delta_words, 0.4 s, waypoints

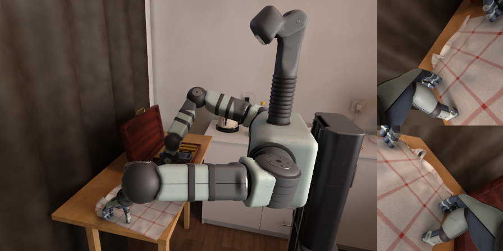R -165 623 889, -2 100 1, -91 -2 41, 66, tips 13 0 104, 18 78 105, 3 78 105, -10 79 102. L -252 624 706, -1 100 1, 91 1 -40, 66, tips 12 0 104, 18 -78 105, 3 -78 105, -11 -79 102. Base. Camera 637, 0 34 94, 100 -1 0

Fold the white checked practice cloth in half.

R down 3 close 1t500500500i500500500m500500500r500500500 L down 3 tipaway 0 open 1t500500500i500500500m500500500r500500500 B500500500
